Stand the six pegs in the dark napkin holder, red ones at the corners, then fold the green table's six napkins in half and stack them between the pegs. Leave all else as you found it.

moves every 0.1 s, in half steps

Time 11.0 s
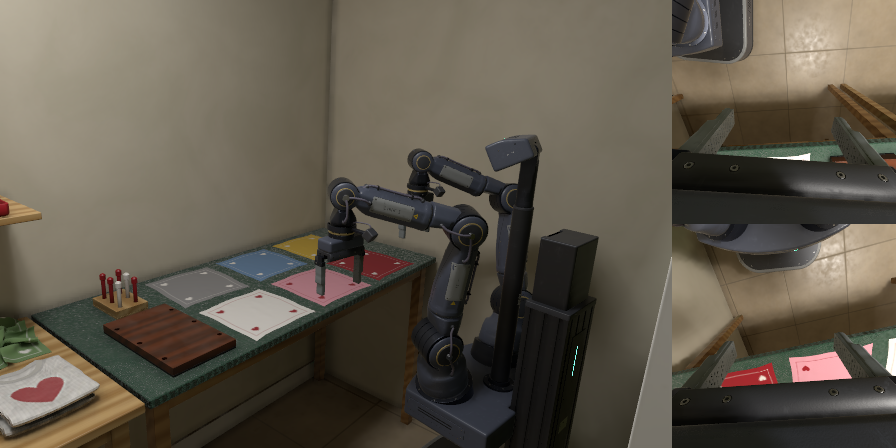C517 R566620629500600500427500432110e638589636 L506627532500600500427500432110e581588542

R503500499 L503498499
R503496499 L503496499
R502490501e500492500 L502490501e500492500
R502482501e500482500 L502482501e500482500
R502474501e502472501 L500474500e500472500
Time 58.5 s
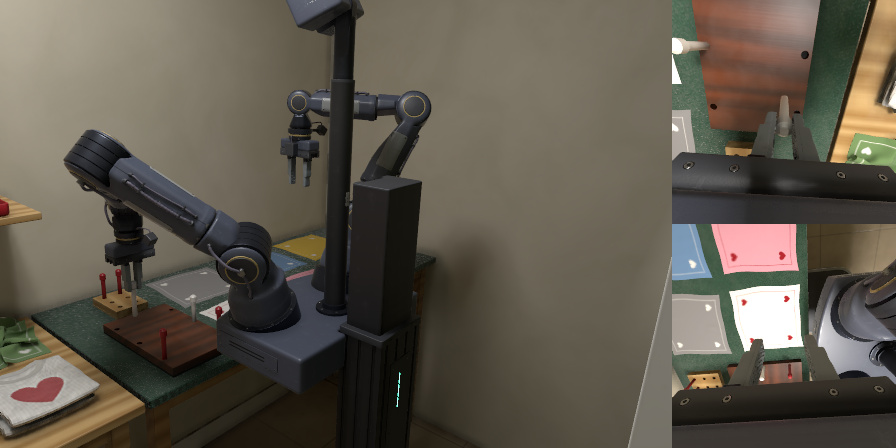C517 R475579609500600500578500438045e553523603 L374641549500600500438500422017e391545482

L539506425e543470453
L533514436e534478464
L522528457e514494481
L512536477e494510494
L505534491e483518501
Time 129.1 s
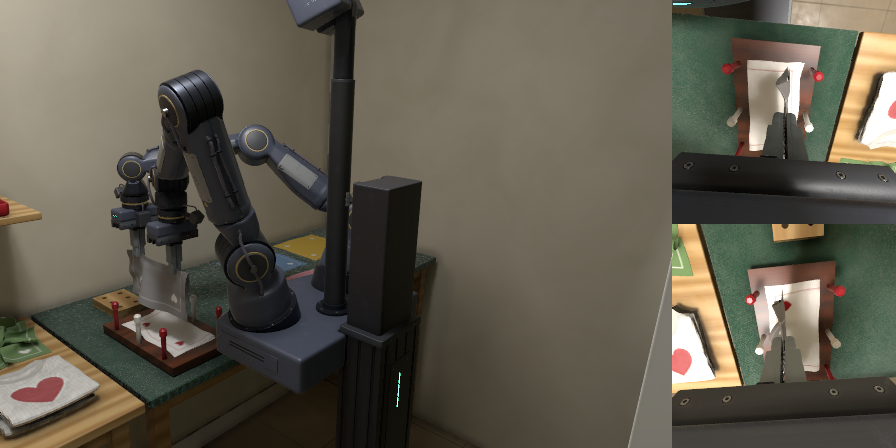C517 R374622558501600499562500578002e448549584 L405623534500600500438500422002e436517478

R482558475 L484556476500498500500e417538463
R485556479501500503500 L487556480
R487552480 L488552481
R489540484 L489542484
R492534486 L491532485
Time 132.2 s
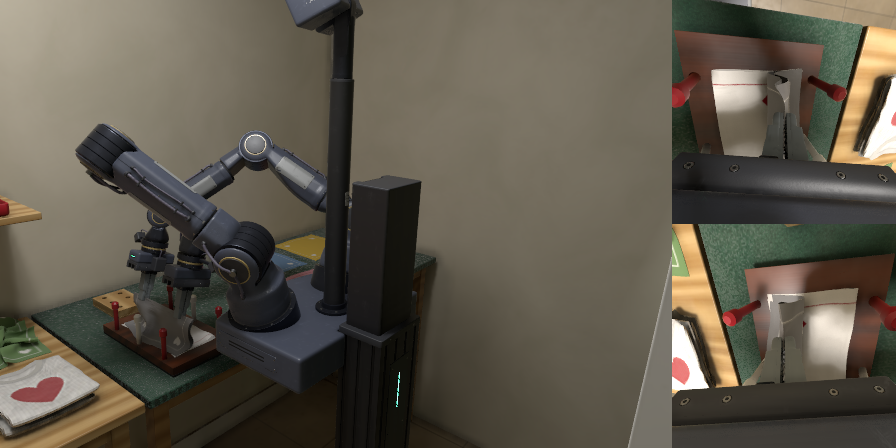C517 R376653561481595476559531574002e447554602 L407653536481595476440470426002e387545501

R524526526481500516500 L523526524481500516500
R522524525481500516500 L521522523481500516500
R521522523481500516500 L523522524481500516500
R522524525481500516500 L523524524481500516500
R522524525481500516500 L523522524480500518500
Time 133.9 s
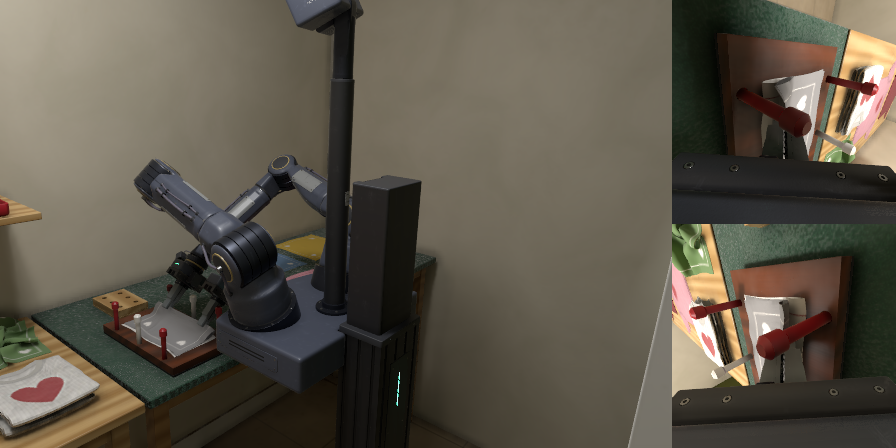C517 R386664573456571445544570556002e463576642 L417664548456571445456429445002e393569553

R498500499 L498500499
hold
hold
hold
R501498498500500500514 L503500499500500500514
hold
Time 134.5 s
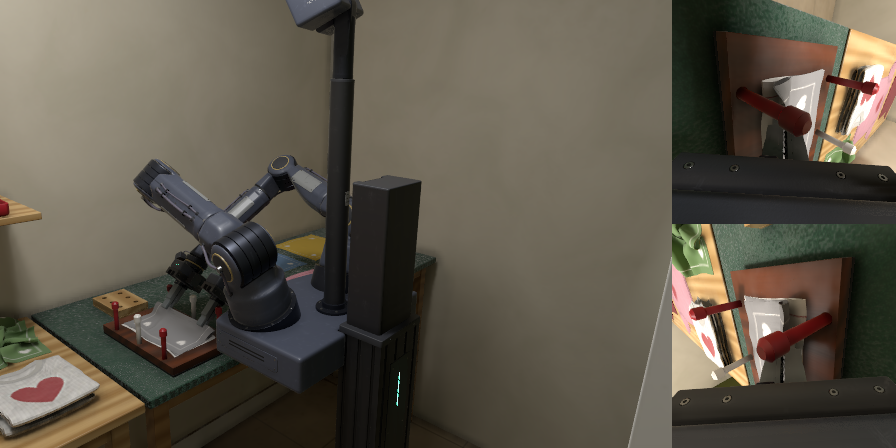C517 R385664573456571445544570556002e463576641 L416664548456571445456429445002e393569552

hold
L501498498
hold
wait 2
R507492504 L505494503
R511486509 L509486508
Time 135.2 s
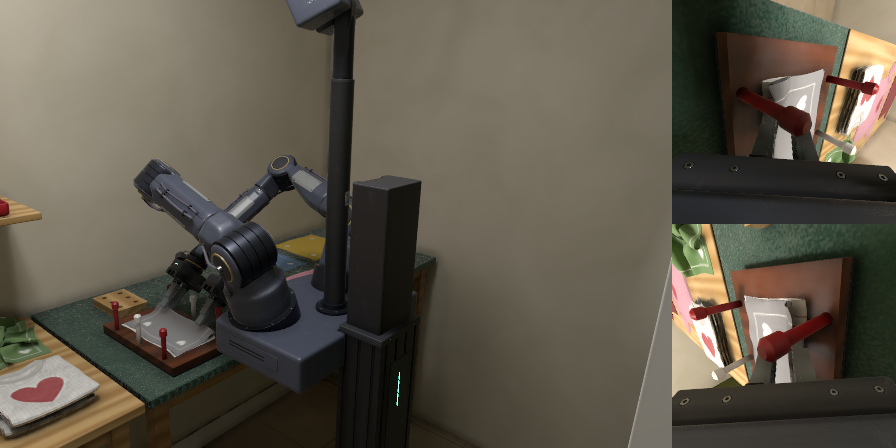C517 R385664573456571445544570556016e463576642 L416664548456571445456429445016e393569553

R515480514 L515478514
R517476515 L516476517
R517474518 L517474518
R516474519 L517474518
R515480514 L514480516
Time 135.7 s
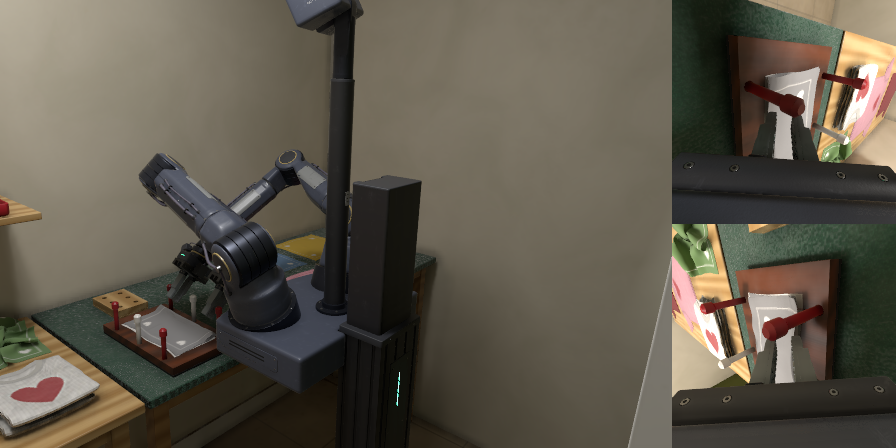C517 R389658578456571445544570556016e469572645 L420658553456571445456430445016e396565554

R509484508 L510486511
R505492503 L505492503
L503496499
hold
hold
R511486509 L509486508
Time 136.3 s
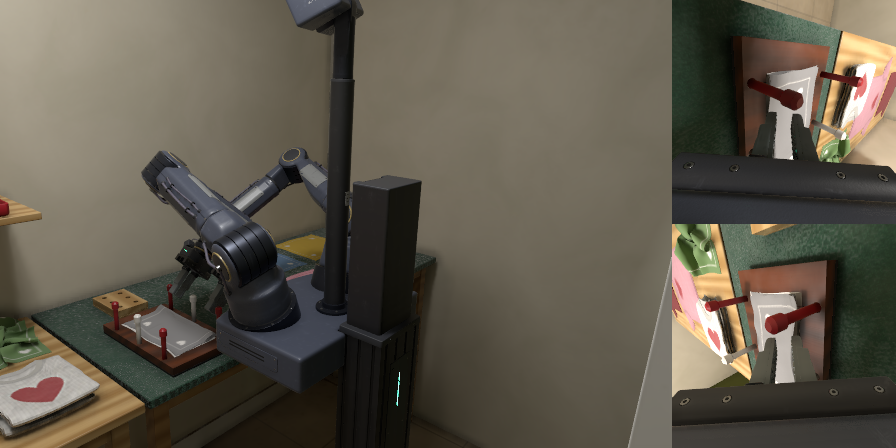C517 R390656579456571445544570556016e471571646 L421656554456571445456429445016e397564555

R520472521500502500500 L518472520e510494506
R530458535500504500500 L529458532502502501500
R538454545502506497500e555452510 L534456537504506498500
R548458555507514493500 L536460541509514494500
R555470560512522488529 L534472537512522488529
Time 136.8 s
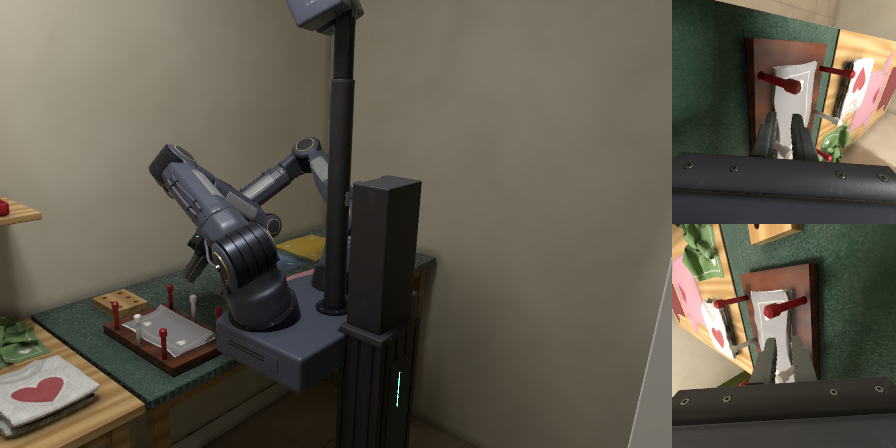C517 R397648587455572447547569555016e482560648 L427648561455572447453431445016e402560556

R557478563516528486500 L530478535514528485500
R560484563516530482500 L528484534515530483500
R560486563514530481500 L527486536516532482500e494490487
R561486561514530481500 L527488536514532481500
R564486560514532478500 L526488537513530480500
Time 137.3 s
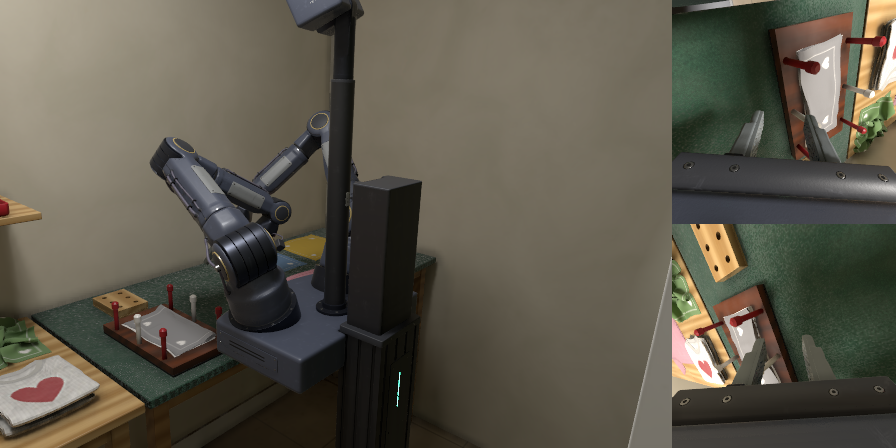C517 R413643605456585470571553547045e493539638 L435643572456585471429447453045e403556554

R565486559514532478500 L526486537513530480500
R568490561511532479500 L527490540511532479500
R574496562508532479500 L531496545508534479500e489512498
R583504567506534483500 L537504551506534483500e498522515
R589510569505534484500 L543508557504534486500e505526526
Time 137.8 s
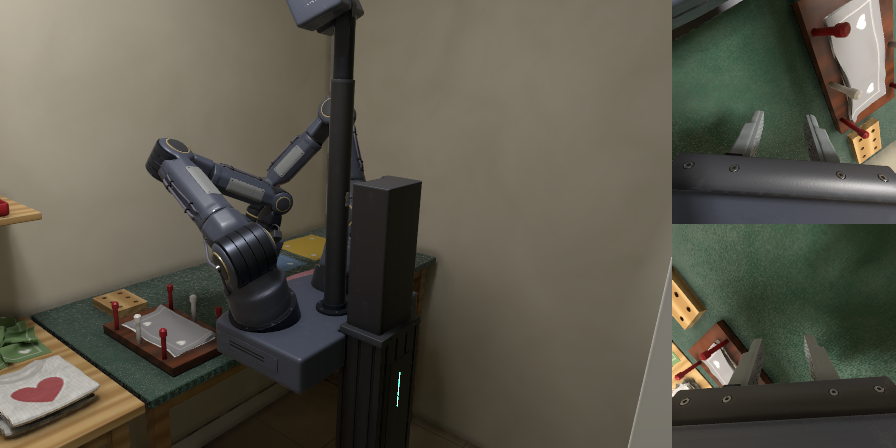C517 R431642622466593489590535527045e503528628 L443642584467594489410465473045e401557553

R595514568504536486500 L546512559504536486500e512526531
R598514570502538485500 L547514562504538486500e512528531
R597512567502536485500 L545514561502538485500e513528529
R597514564501536484500 L546514563502536485500e514532530
R595514563501536484500 L545514565499536486500e516534531
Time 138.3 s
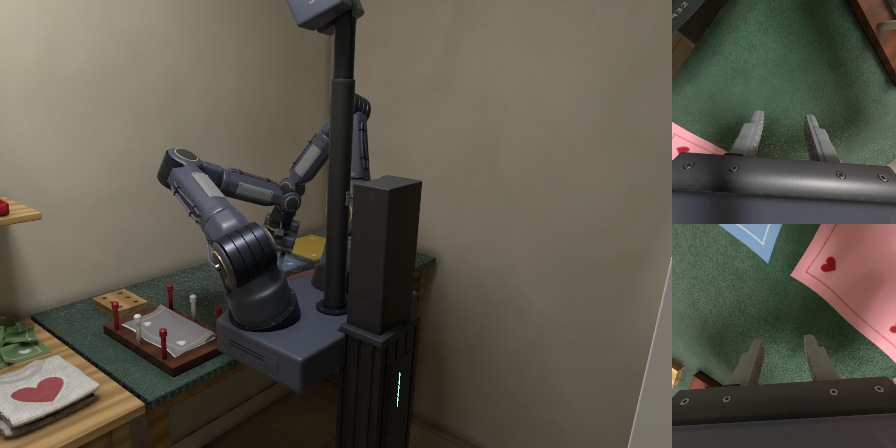C517 R453645638475597499597525500045e512524625 L453645598476597499403476500045e404564561

R594514560499536486500 L543514567499536486500e518538532
R594512560498536485500 L544512569498536487500e521540534
R595512559498536485500 L546512570498536487500
R595512556497536486500 L546512570497536486500
R594514553497538486500 L545514572497536486500
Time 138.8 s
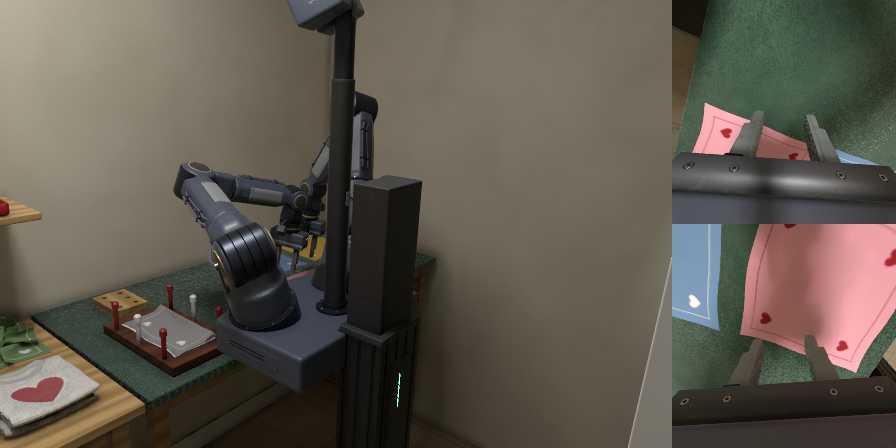C517 R477649654489599503594512468045e518525626 L464649617488599503406488531045e411573570

R591514551494536487500 L545514572496536488500e543544536
R587520549494534487500 L545520572496536488500e551550539
R581536548495532490500 L544536569496532491500e559554538
R570554543497526493500 L538556564497526493500
R555574536499520497500 L530574554499522497500
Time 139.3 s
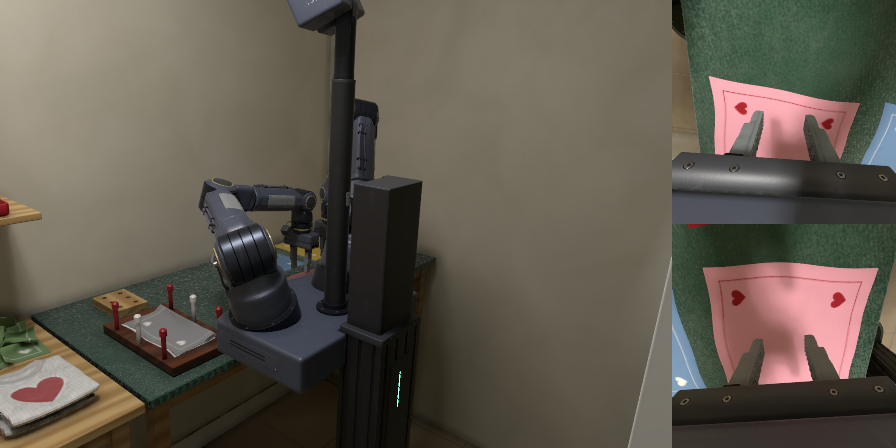C517 R499655667499600500581501441045e519531634 L476655635499600500419499558045e425586580

R543582529501516498500e486558564 L524584545501516498500
R524572517501510498500 L515574528503510499500
R512552507 L507554511
R504536500502502501500 L502536501502502501500
R501524498 L501524498
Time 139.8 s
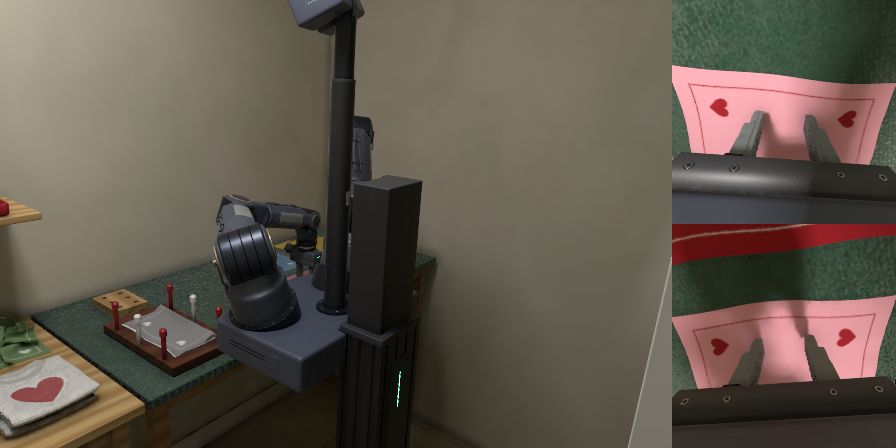C517 R507674673500600499575500433045e517542646 L480674644500600499425500567045e434596583

R499510497 L501512498
R499502497
R499498497
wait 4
R499496497 L500498496
hold
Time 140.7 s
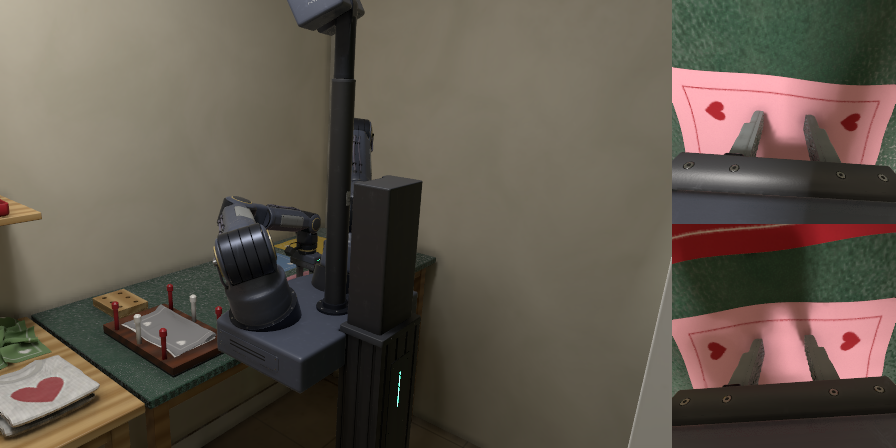C517 R507676673500600500574500433045e517544647 L480675644500600500425500567045e434597583

hold
R500498496 L499498497
hold
R499500497
R498502499 L499502497
R497502498 L498504499
R498502499 L499506497
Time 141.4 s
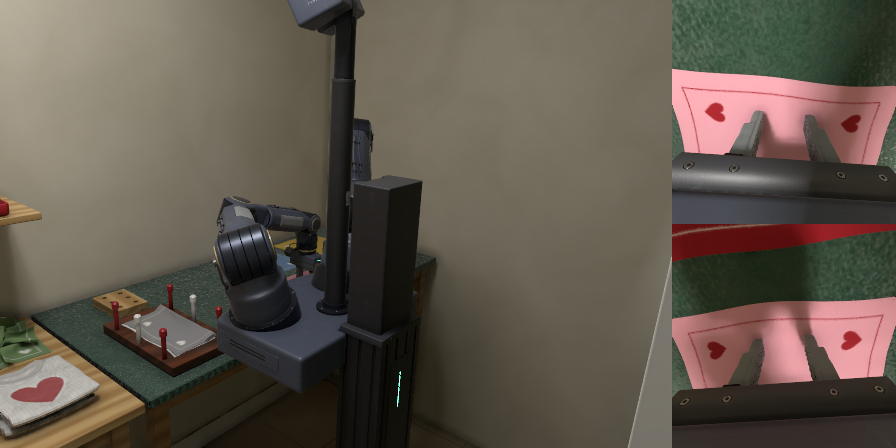C517 R506676673500600500574500433045e516544647 L480676644500600500425500567045e434597583

R499504497 L499506497
R501504498 L499506497
R499504497 L499506497
R499504497
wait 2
R499504497500500500495 L499504497500500500495
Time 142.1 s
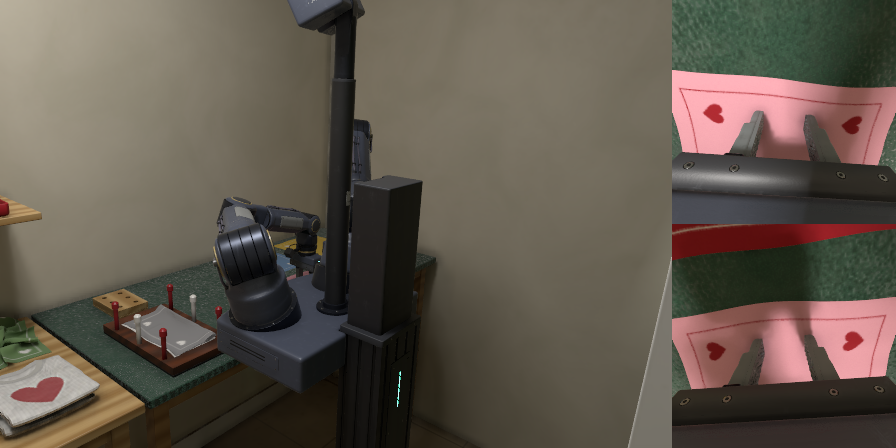C517 R506677673500600500574500433045e516545647 L480677644500600500425500567045e434597583

hold
hold
R499502497
hold
hold
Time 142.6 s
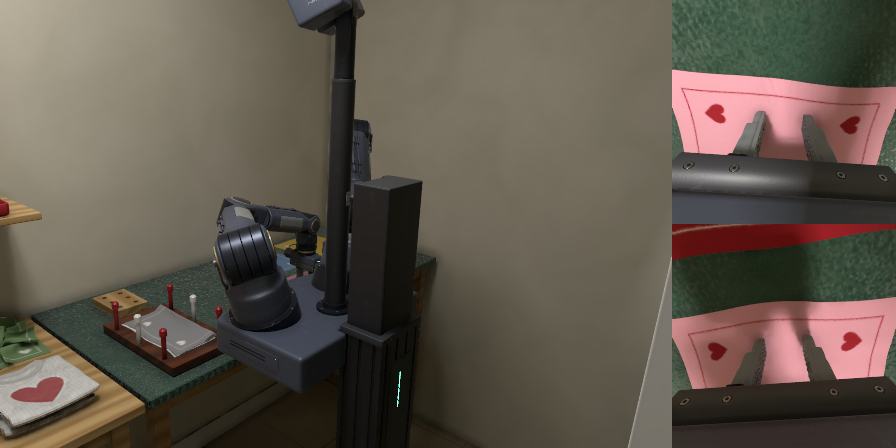C517 R506677673500600500574500433041e516545647 L480677644500600500425500567040e434597583

R501502498500500500495 L499504497500500500495
hold
R501504498500500500497 L499504497500500500497
hold
R500502496500500500496 L502504497500500500496
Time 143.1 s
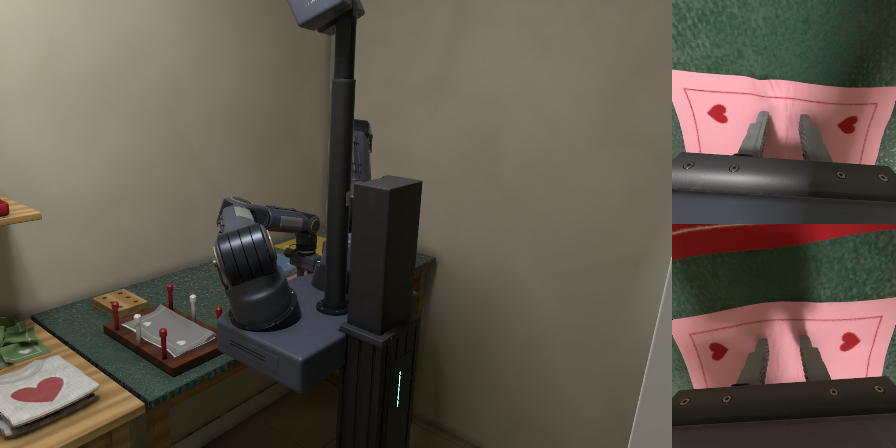C517 R506677673500600500574500433031e516545647 L479677644500600500425500567030e434597583

hold
hold
hold
R499504497500500500495 L500504496500500500495
hold
L499504497500500500497
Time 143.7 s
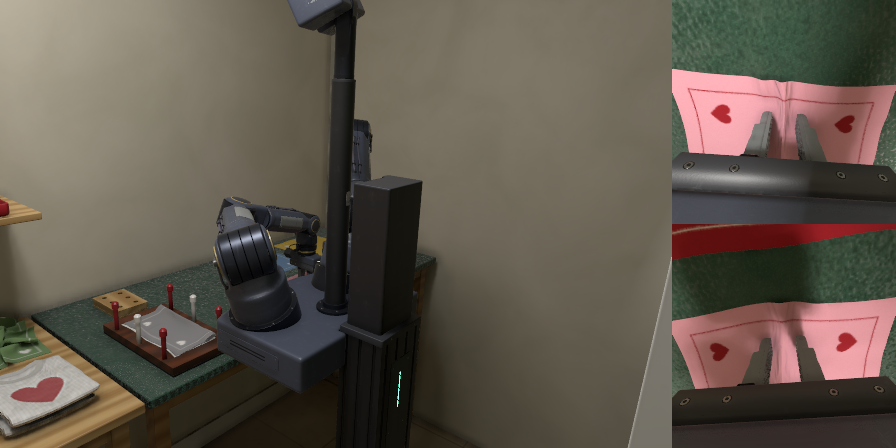C517 R506677673500600500574500433026e516545647 L480677644500600500425500567024e434597583

hold
R501502498500500500494 L499506497500500500496
hold
L500504496
R502504497
R502504497500500500494 L500504496500500500495
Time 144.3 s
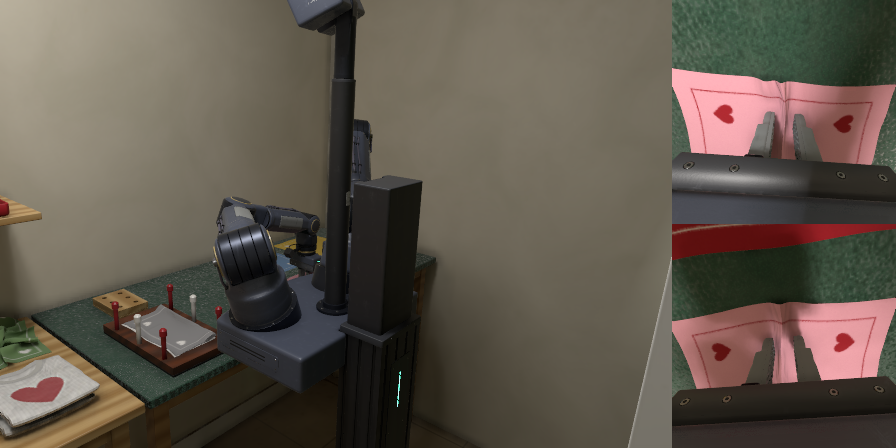C517 R506677673500600500574500433016e516545647 L480677644500600500425500566016e434597583

hold
R499502497 L499504497500500500497
hold
R501502498500500500495 L499506497500500500496
hold
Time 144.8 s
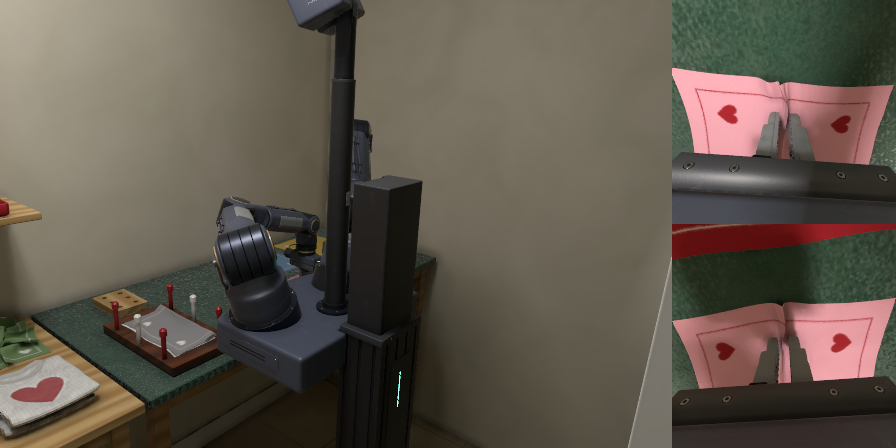C517 R506677673500600500574500433011e516545647 L479677644500600500425500566010e434597583

R501504498500500500497 L501504498
hold
R499504497500500500497 L502504497500500500497
hold
R502502497500500500505
hold
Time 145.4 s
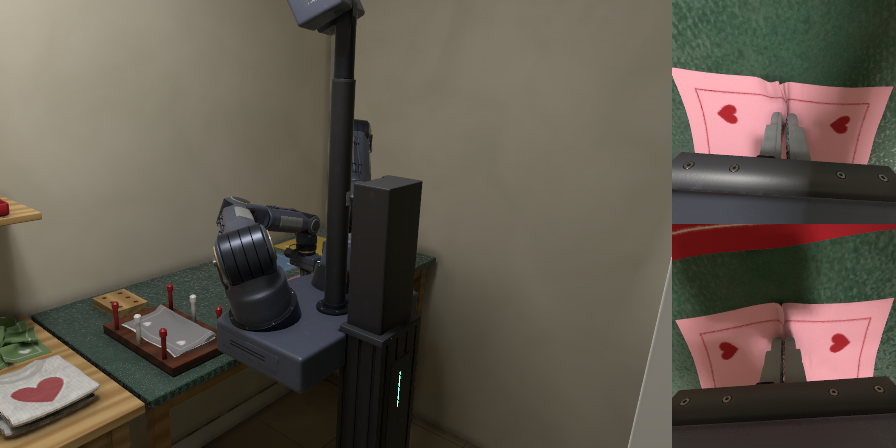C517 R506677673500600500574500433002e516545647 L479677644500600500425500566005e434597583

L500506496500500500495
R500504496500500500495
L500504496
hold
hold
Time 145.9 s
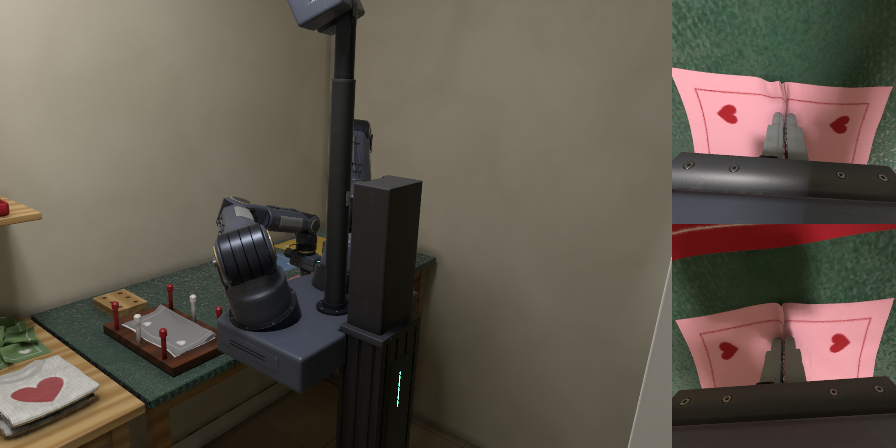C517 R506677673500600500574500433002e516545647 L479677644500600500425500566002e434597583

hold
R502502497
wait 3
R500494496 L502496497
R500484496 L502486497
R501470498 L502472497
R501458498 L500460496500502500500
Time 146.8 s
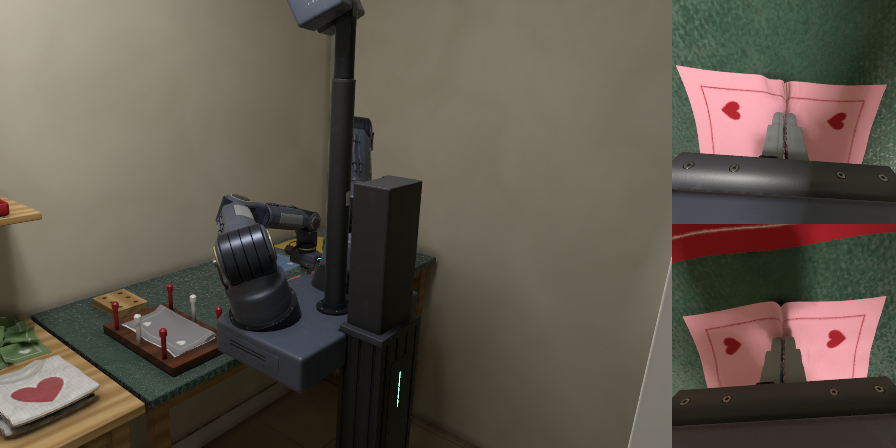C517 R506673673500600500574500433002e517542645 L480673644500600500425500566002e434596583

R499450497 L502450497
R499446497 L501446498
R501444498 L501444498
R501442498 L501442498e498474496
R501444498 L502444497e498478496
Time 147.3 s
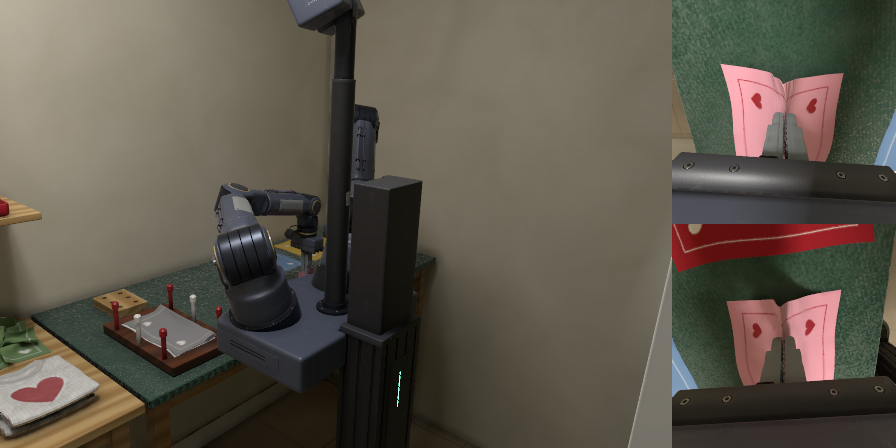C517 R506659673500600500574500433002e520533637 L480659644500600500426500567002e433588583

R499442497 L500442496e499476497
R498440496 L498442496e499476497
R494440494 L496440495500498500500e497470493
R486442489500496500500 L488442485500496500500e488468493
R476440483500494500500 L480440479500494500500e476464485
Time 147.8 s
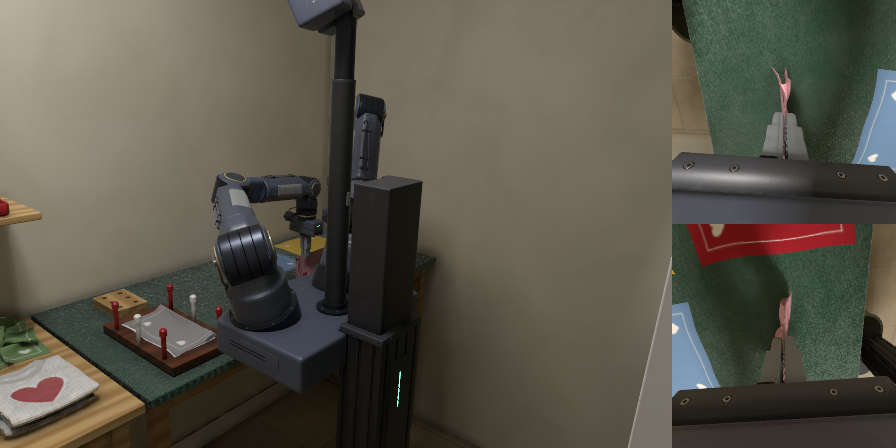C517 R504645672500600500576500434002e523526627 L479645642500600500425500566002e431580581

R464440475501492498500 L471440468498494499500e463464480
R457442471500492500500 L465440465498492499500e458466477
R458450472500492500500 L467450466500492500500
R467460477500494500500 L475460473500494500500
R476468483500496500500 L481468477499496502500
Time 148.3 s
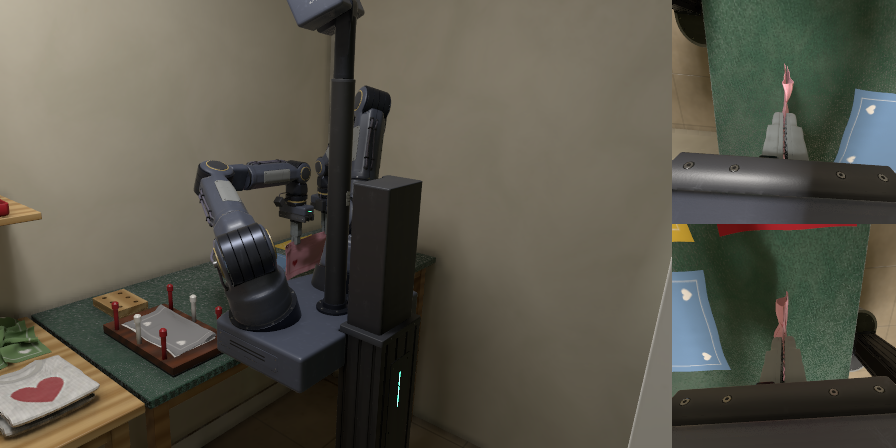C517 R495632666500600500579500439002e526521617 L471632635500600500421500561002e421572575

R482478487500496500500 L486478484499496502500
R491488492 L493488489
hold
hold
hold
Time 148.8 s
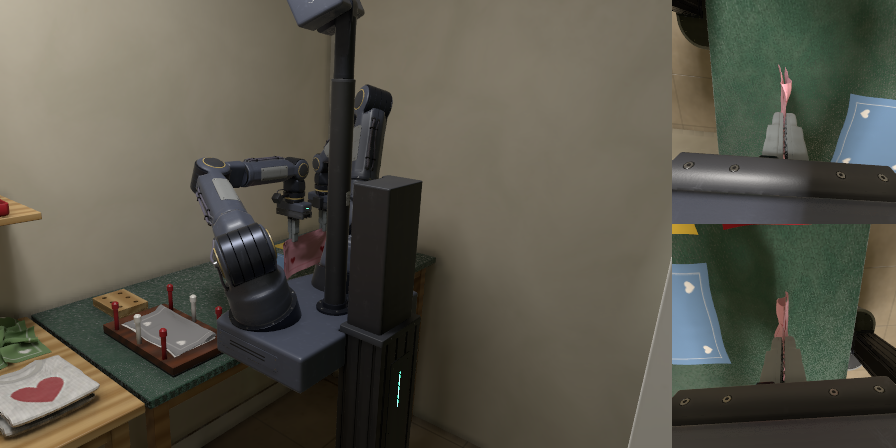C517 R493630665500600500580500440002e526520616 L470630633500600499420500560002e420570574

hold
hold
hold
hold
hold
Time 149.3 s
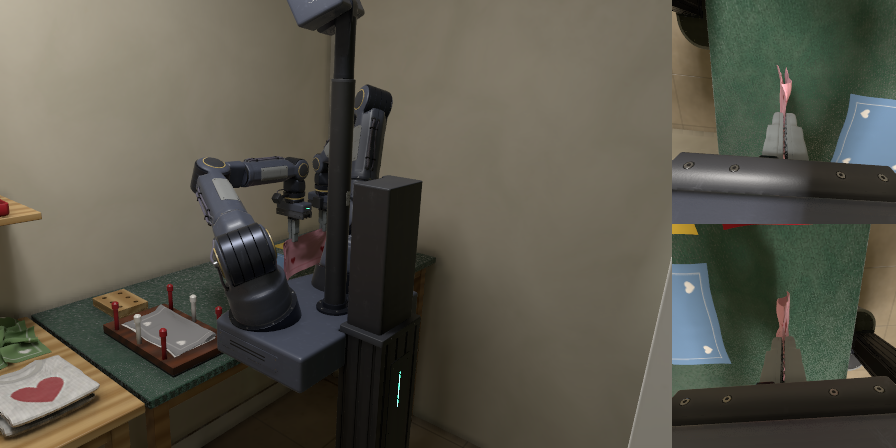C517 R493630665500600500580500440002e526520616 L470630633500600499420500560002e420570574

hold
hold
hold
R488494485500498500500 L491496485500498500500
R474490474500496500500 L480492471501494498500
R457486459500492500500 L466486453501492498500e452488468
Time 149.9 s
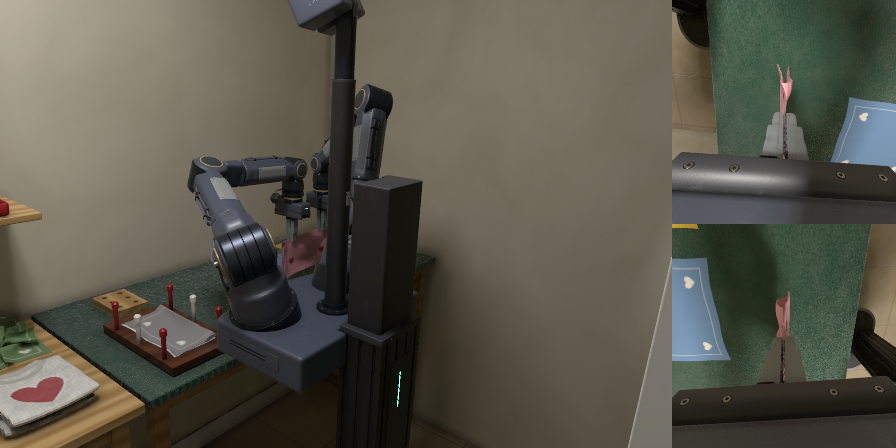C517 R491629663500600500581500441002e527520615 L468630631500600500419500559002e417569572

R444484449500490500500 L457482441500490500500e442488460
R434480439499488502500 L448480428500488500500
R427478432499486502500 L442478422500486500500
R425478428499486502500 L442478419500486500500
R426478429500486500500 L443478420498486499500e441478428
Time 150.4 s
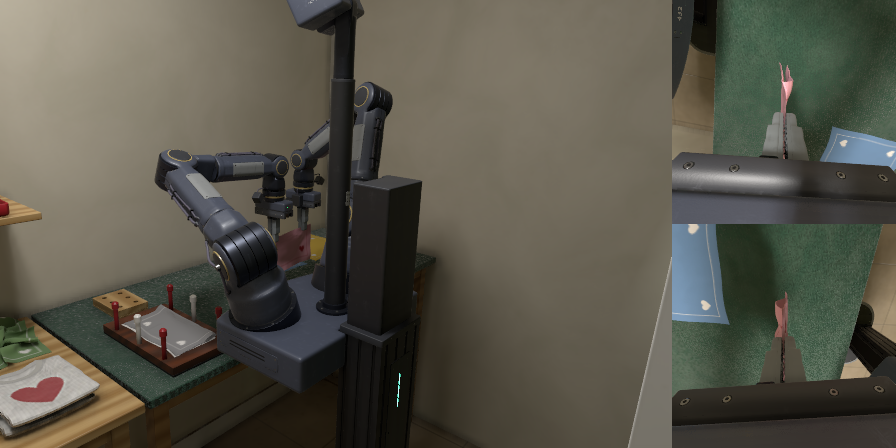C517 R474625648500600500587500450002e525518613 L455625614500600501413500550002e401562557

R425478431500486500500 L442478419498486499500e442482422
R424478430500486500500 L440480418498486499500e447482418
R422478428499486502500 L440478418500486500500e455480413
R424478430499486502500 L445478422499484502500e460480412
R427482436499482502500 L452482426499480502500
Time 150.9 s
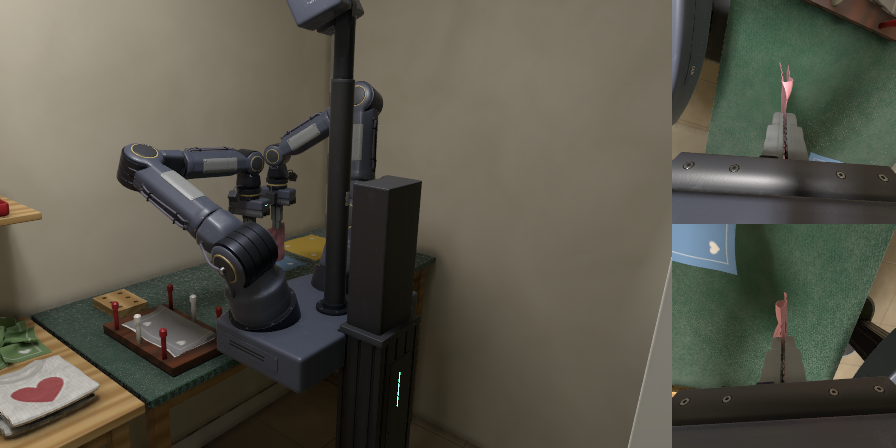C517 R455619631500600500592500462002e519518613 L440620594500600501408500538002e388557535

R428486442500476500500 L460488431498476499500
R431490448500470500500 L468492438498472499500
R431494453500466500500 L475494442498466499500e491482434
R433496456499466502500 L481496446500464500500e496482439
R434496455499464502500 L483496447499464502500e500480439
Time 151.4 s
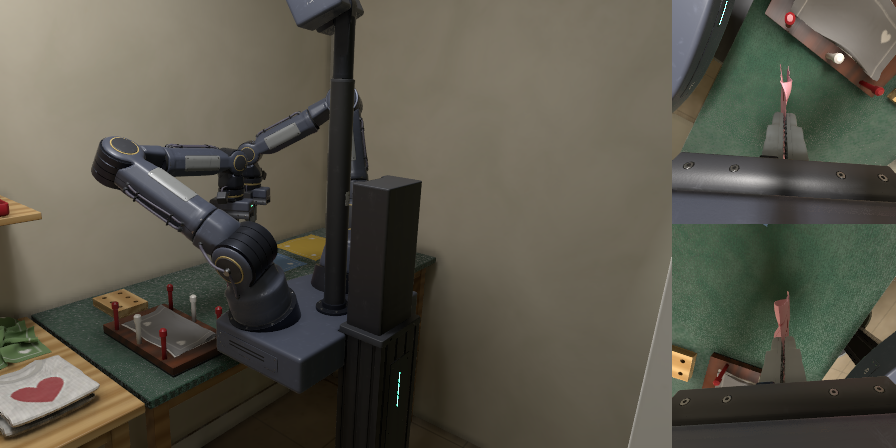C517 R436617618500600500599500486002e505520616 L432618578501600501401501513002e384552516

R433496452502464501500 L482496449499464502500e503480438
R432496451502464501500 L481496451498464499500
R432494451500464500500 L480496452498466499500
R433494449499464502500 L482496453500466500500
R434496447499466502500 L482496456500464500500
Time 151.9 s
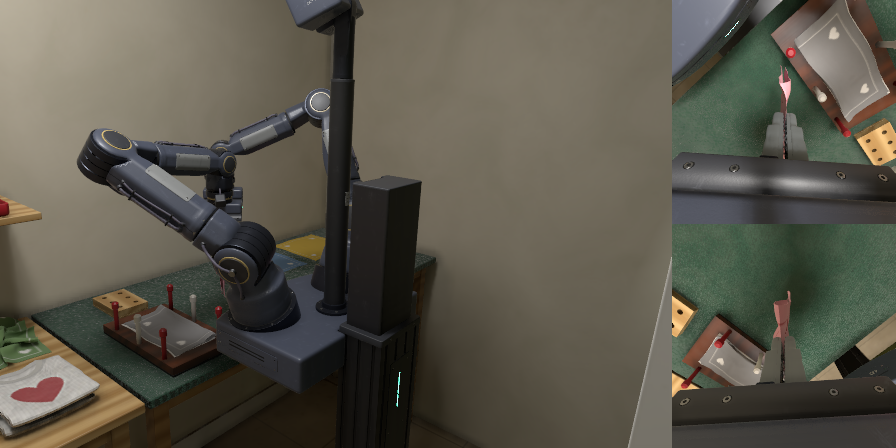C517 R419616605500600500598500519002e489525616 L426617566500600500402500481002e387546500

R433496445501466503500 L482496456500464500500e518484441
R434496443502464501500 L481496458498464499500e518486443
R433496440502464501500 L480496460498464499500e523484444
R435496441500464500500 L479496461498466499500e526484446
R436496440499466502500 L479496461499466502500e527486444
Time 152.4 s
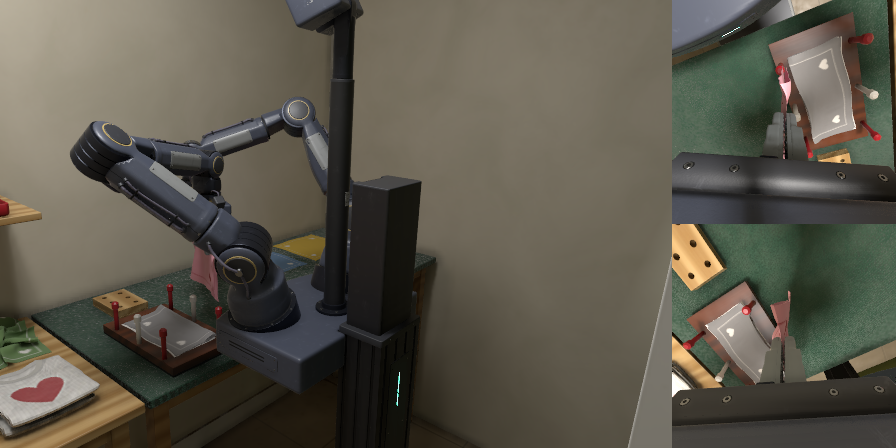C517 R401615590500600500588500548002e473532612 L421616555501600500413501452002e393542484

R437498435499468502500 L474498458499468502500e529488441
R436500432501470503500 L470500453500470500500e532492437
R433502426502472501500 L464502447500472500500e533498431
R435504422502474501500 L464504445500474500500e532504433
R437506423499476502500 L464506445497476501500e529508438
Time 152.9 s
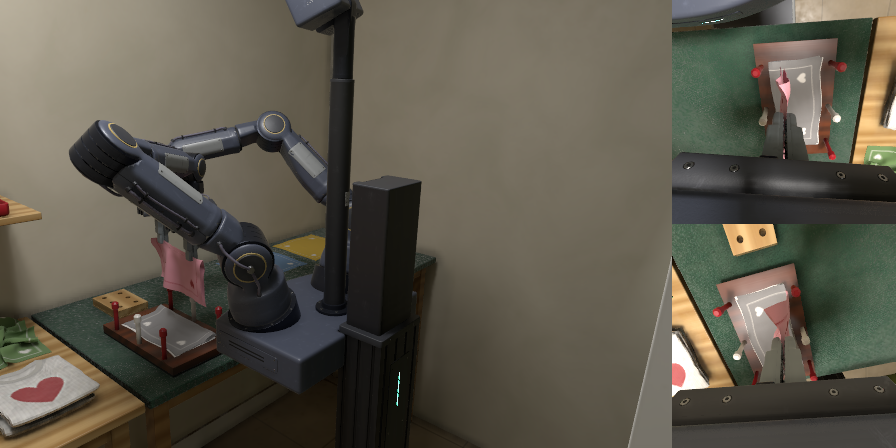C517 R384616572500600500572500569002e456542600 L412617543500600501428501430002e401540467

R441508428499478502500 L463510449497478501500
R451522442499484502500 L468524457498484499500
R466538456501490503500 L477540465500490500500
R476552471 L483552473
R483558478 L488558478
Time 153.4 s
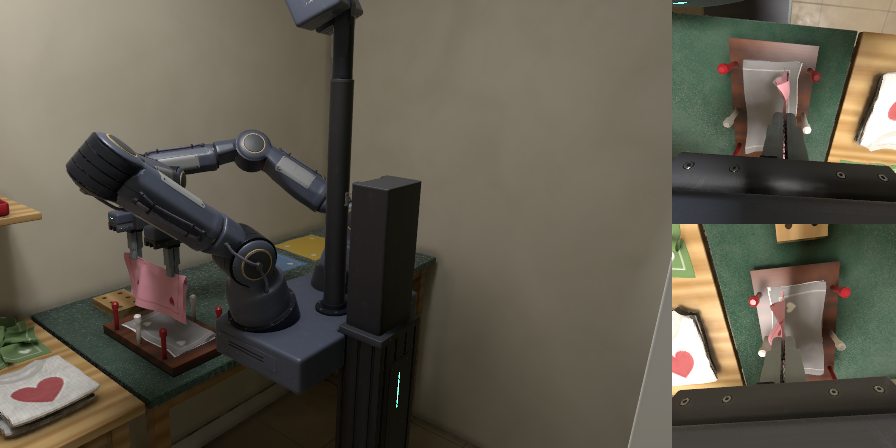C517 R373623558500600500563500578002e445554588 L404624533500600501438501422002e405544458

R485556482 L488556481e483526490
R485550482 L488550481e483528490
R487542483 L490542482
R490532487 L491534485
R494522491 L495524490
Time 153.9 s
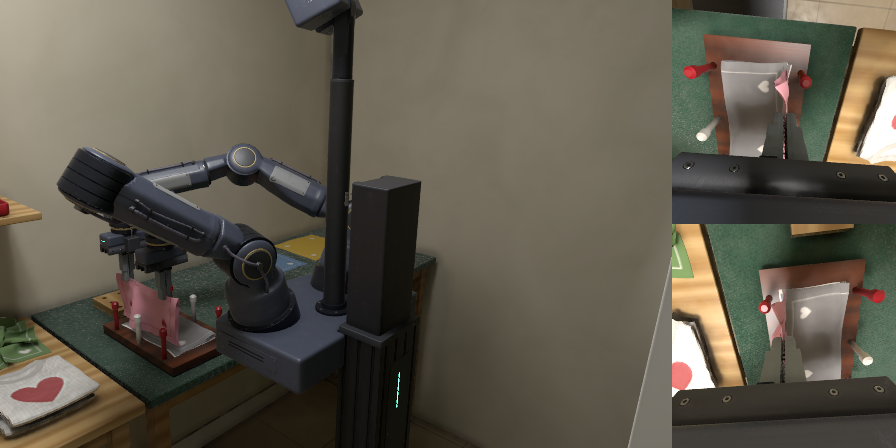C517 R369636553500600500563500578002e440562584 L400637528500600500438501422002e402550455

R496514495 L498518492
R499506497500498500500
hold
hold
hold
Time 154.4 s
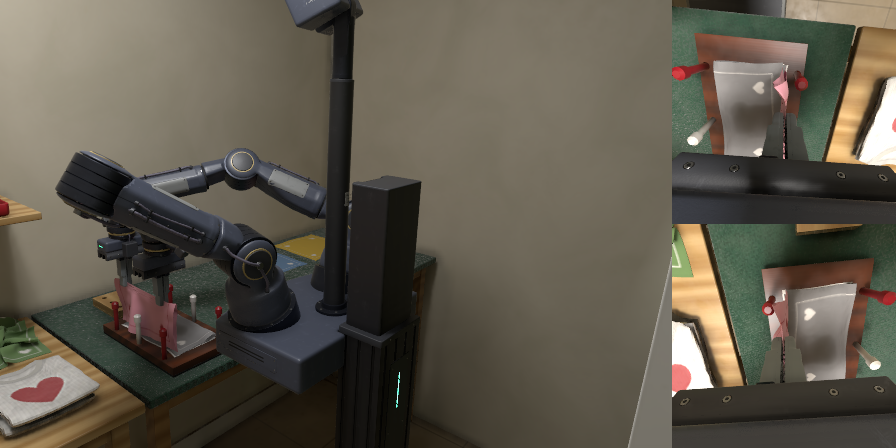C517 R368638552500600500562500578002e439565582 L399639527500600501438501422002e401551454

hold
hold
hold
hold
hold
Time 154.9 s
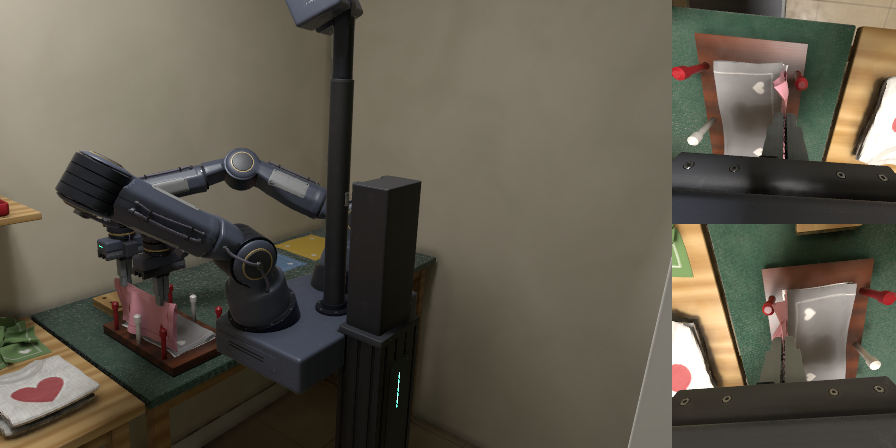C517 R368638552500600500562500578002e439565582 L400639527500600501438501422002e401551454

hold
R503502502 L503506502
R505510503 L505512503497500501500
R509520505498500503500 L507518507496500502500
R511522509494500506500 L510522511492500505500
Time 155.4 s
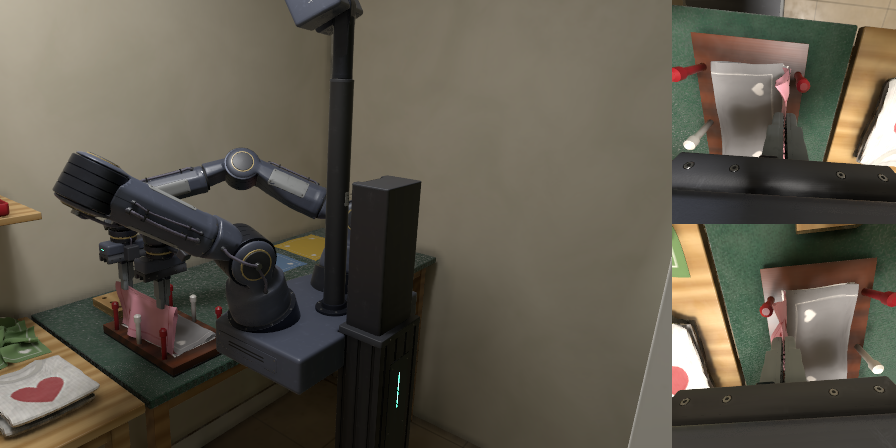C517 R369641552499600499562502578002e439564584 L400642528499600499438498422002e399551456

R514524516489500510500 L514524516490502508500
R517526518485500512500 L517524518485502512500
R518524520484500514500 L518524520484500514500
R520524521484500514500 L520524521482500515500e442520586
R520524521484500514500 L521522523483500513500e448528592
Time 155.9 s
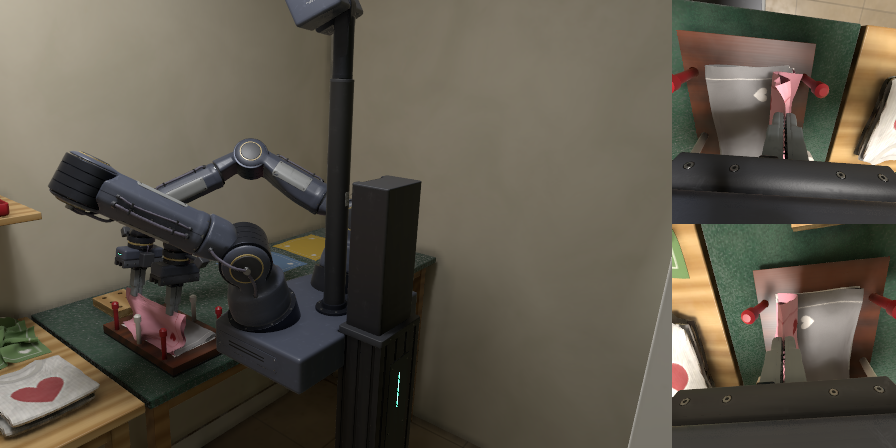C517 R372648557488598486561518577002e443560597 L404649532489598485438482423002e387554474

R520522521484500514500 L522522521483500513500e455526597
R520520521483500513500 L521522520483500513500e463528599
R520520521483500513500 L520522521484500514500e469532600
R520522521484500514500 L520520521484500514500e478534601
R520520521483500516500 L521520523483500513500
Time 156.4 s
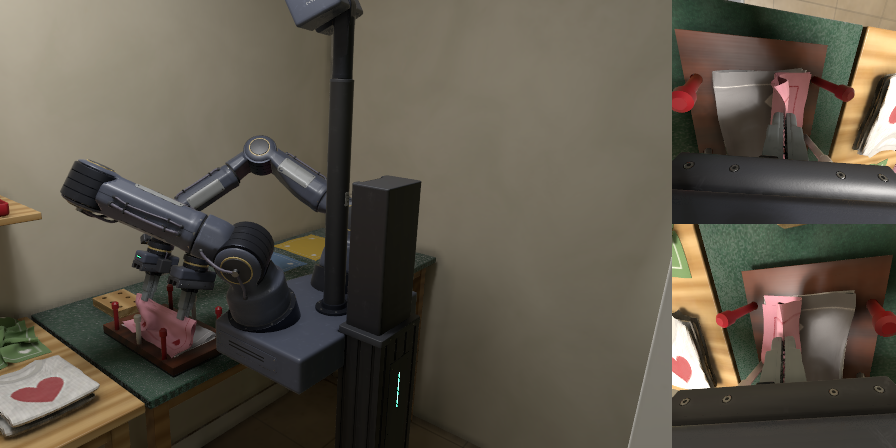C517 R377654563477593473558536573002e448559611 L408655538478593472442464427002e378562500

R521520523482500515500 L521520523482500515500
R520520524482500515500 L521520523482500515500
R519520523482500515500 L521520523482500515500
R520520521482500515500 L521520520482500515500
R521520523481500516500 L521520523481500516500
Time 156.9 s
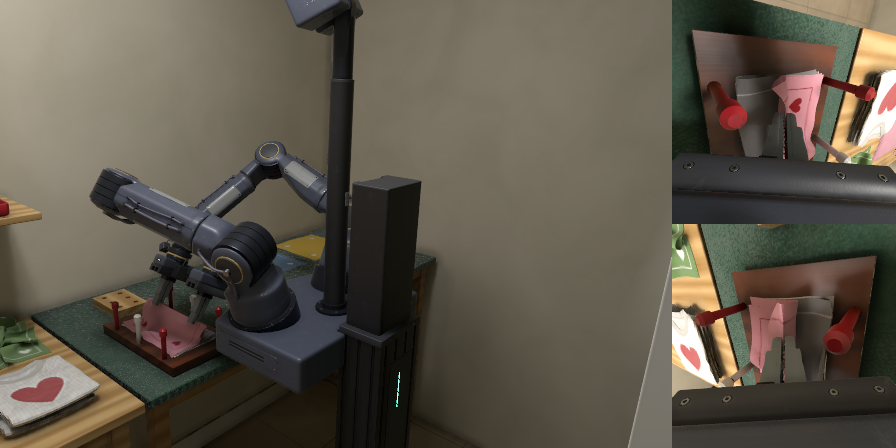C517 R381660569466584458553554566002e454564627 L413660544466584457448445435002e378570527

R520516521480500518500 L521516520481500516500e524540587
R517512518481500516500 L519512519481500516500e528536581
R514510516482500515500 L517510515482500515500e533518572
R510506511487500510500 L513508510487500510500e532502555
R509506508490500508500 L507506507491500506500e528496538
